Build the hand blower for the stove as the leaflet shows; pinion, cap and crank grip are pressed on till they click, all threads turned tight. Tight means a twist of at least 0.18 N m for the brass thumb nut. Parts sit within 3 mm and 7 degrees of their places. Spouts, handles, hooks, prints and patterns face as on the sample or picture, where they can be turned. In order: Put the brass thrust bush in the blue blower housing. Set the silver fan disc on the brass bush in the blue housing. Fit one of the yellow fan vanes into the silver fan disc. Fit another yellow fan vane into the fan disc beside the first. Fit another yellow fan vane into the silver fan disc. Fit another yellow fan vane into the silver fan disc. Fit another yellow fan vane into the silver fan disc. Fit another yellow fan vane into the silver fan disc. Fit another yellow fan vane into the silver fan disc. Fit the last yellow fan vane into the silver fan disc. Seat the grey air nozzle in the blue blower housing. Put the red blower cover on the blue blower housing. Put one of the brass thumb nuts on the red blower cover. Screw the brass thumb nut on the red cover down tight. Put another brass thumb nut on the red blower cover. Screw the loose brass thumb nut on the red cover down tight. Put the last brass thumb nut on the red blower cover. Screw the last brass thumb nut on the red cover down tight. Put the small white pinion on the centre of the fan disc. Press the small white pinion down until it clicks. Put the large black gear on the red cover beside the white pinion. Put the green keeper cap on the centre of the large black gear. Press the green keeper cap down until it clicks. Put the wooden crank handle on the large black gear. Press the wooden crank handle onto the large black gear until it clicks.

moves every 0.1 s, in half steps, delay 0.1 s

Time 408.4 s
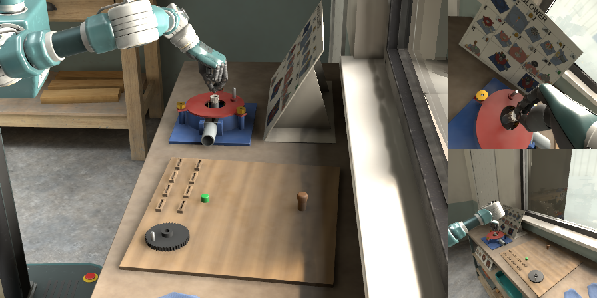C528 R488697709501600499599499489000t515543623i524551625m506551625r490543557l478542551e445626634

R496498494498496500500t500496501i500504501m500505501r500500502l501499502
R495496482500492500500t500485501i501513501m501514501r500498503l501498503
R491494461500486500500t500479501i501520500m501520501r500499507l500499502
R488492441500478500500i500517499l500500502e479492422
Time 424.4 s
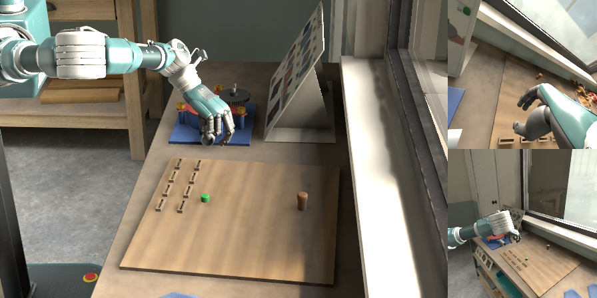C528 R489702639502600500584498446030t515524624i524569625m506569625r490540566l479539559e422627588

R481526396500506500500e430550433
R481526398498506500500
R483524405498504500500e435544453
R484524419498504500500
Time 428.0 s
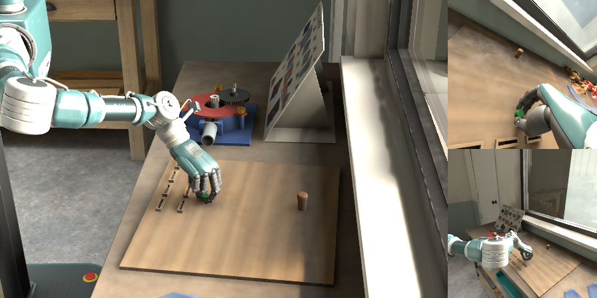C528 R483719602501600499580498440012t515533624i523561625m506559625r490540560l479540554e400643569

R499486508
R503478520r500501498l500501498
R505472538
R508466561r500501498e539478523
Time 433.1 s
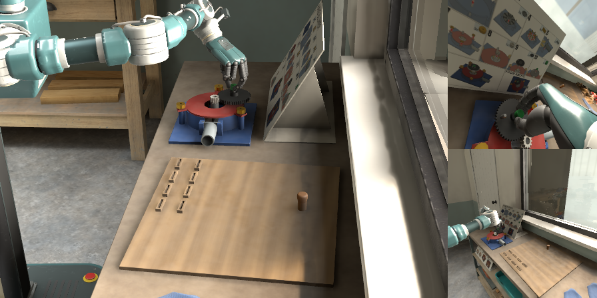C528 R502698715501600498580498440011t514533624i524560625m506558625r489543555l478542550e449643654

R498504500t501508498i499496499m500496499e500516496
R498502500t500503499i500499499m500499499
Rt500499500i500501500m500501500
R498500502t500499500i500501500
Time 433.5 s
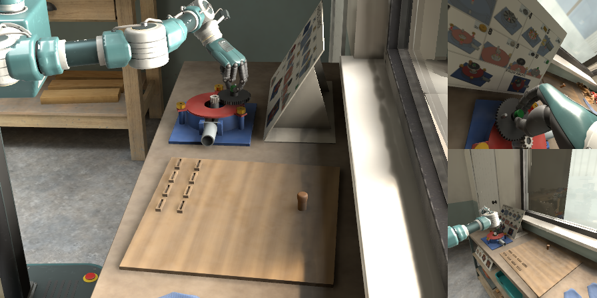C528 R502699715501600498580498440012t515533624i524561625m506559625r489543555l478542550e449645654

Rt500498500i500502500m500502500
Rt500498500i500503500m500502500
Rt500494500i500506500m500507500r500499502l500499501
Rt500496500i500504500l501497503
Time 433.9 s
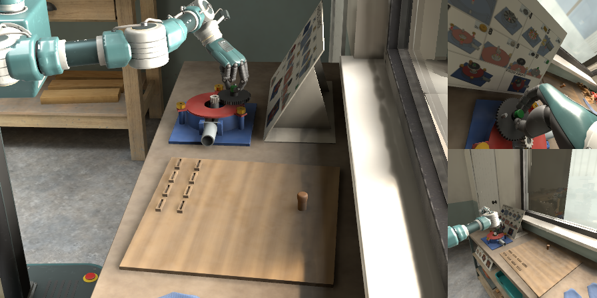C528 R502699715501600498580498440018t514530624i524563625m506562625r489543555l478542550e449645654

Rr500500505l500499504
Rt501499500r500499504l501498504
Rr500499507l501499505
Ri499501500
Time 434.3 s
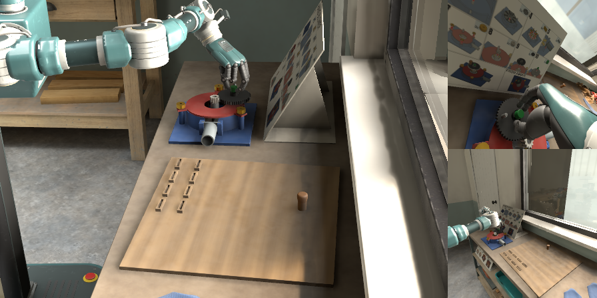C528 R502699715501600498580498440025t515527624i524567625m506567625r490541561l478539555e449645654

Rr500499504l501500503
Rr500500502
Rl500500501
R498498500l500500501
R498492500
R498484500t500503500i500499500m500497500
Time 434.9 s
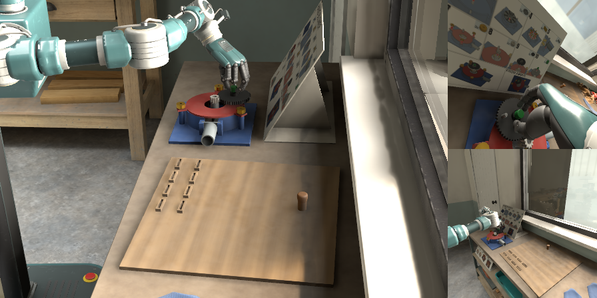C528 R502699715501600498580498440026t515526624i523567625m506567625r490540566l479539559e449645654

R498474500t500505500i500496500m500495500
R496468500t500505500m500495500
R494472498502500500500t500505500i500496500m500494500
R494482496t500504500i500496500m500494500
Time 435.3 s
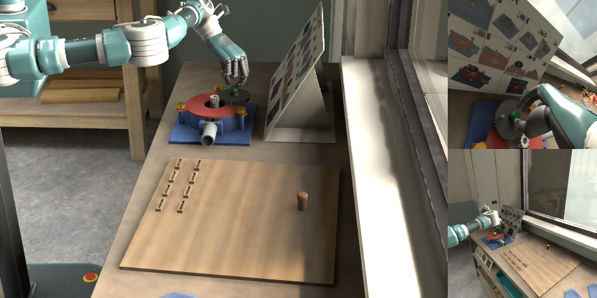C528 R502695715501600498580498440018t515530624i523564625m506563626r490541566l479539560e449643654

Rt500504500m500494500
R498496500t500504500i500496501m500494500
Rt500504500i500496501m500494500
Rt500505500i500495500m500495500
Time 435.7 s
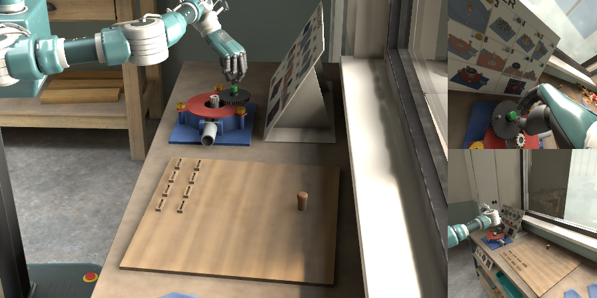C528 R502693714501600499580498440008t515535624i523560625m506556626r490541566l479539560e449642652

Rt500505500i500493499
Rt499505500i500493500
Rt500503499i500498499m500498499
Rt500508497i499496498m500495497r500500498l500500499
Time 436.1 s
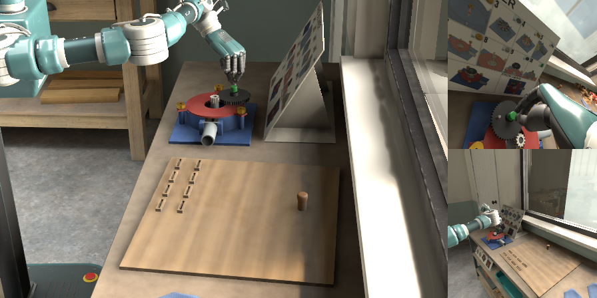C528 R502692714501600499580498440000t515541625i524553626m506551626r490541566l479539560e449642652

Rt501514495i499494497m499493496r500500497l501500497
Rt500506498i500497499m499497498
Rt500503499i500499500m499498499r500500497l501501497
R498502500r500500497
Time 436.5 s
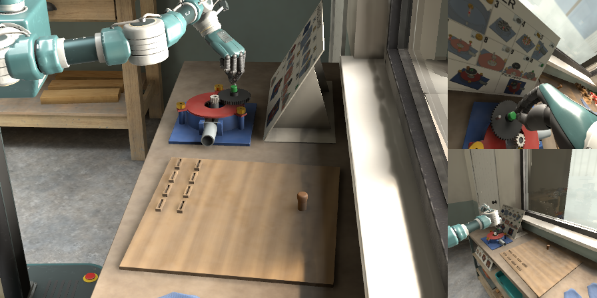C528 R502692714501600499580498440000t515543624i524552625m506550625r490540563l479539557e449642652

R498508500l500501498
R498518500r500501498
R498526502r500501499
R498532502
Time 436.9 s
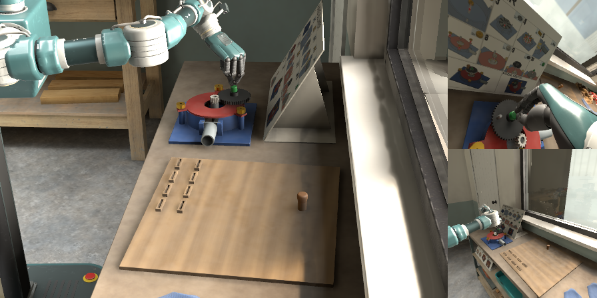C528 R502695714501600499580498440000t515542624i524552625m506550625r490541560l479540555e449643652

R498532500
R498538500t501507498i499497499m500494499l500500501
R498542502r500500501
R498546502
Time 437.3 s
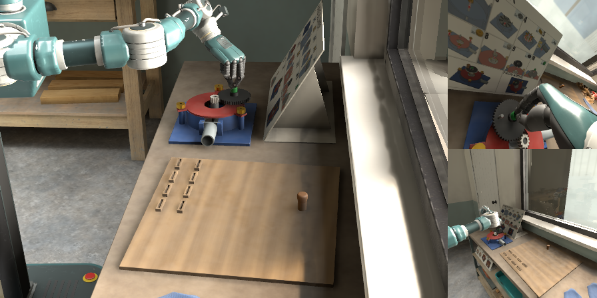C528 R502696714503600499580497440000t515541624i523550625m506549625r490541560l478540555e450645652

Rm500496498
hold
hold
R496536502e500510500
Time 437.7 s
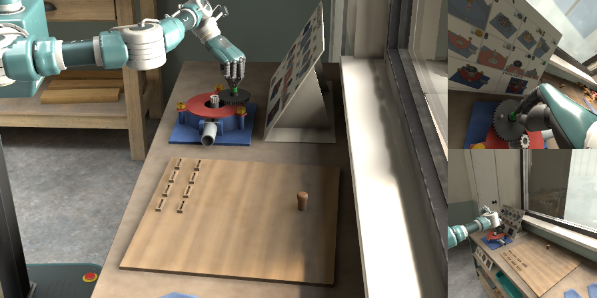C528 R502696714504600499580497440000t515540625i523550625m506548625r490541561l478540555e450646652

R496524502e500504500
R498506502e500496502
R496488502e500492502
R496478502500500502500e498484498
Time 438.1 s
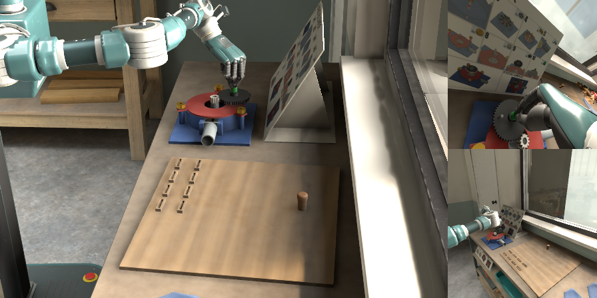C528 R502696714502600499580498440000t515541625i523550625m506548625r490541561l478540555e449645652

R494474502m500499498
R494482500t500508497
Rt500510497i499497499m499497498r500500499l501500499
Rt501511496i499496498r500500498
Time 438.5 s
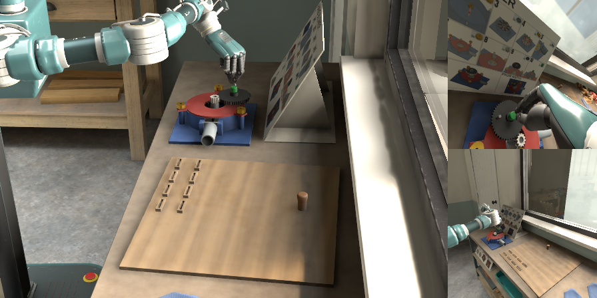C528 R502693714501600499580499440000t516543624i523551625m507550625r490541561l478540555e449642652

Rt501511496i499495498m499495498l500500498
Rt501512495m500494497r500501498l500501498
Rt500504499i499498500m500498499r500501497l500501498
Rt500502499i499499499m500499499r500501498
Rr500500501l500500501
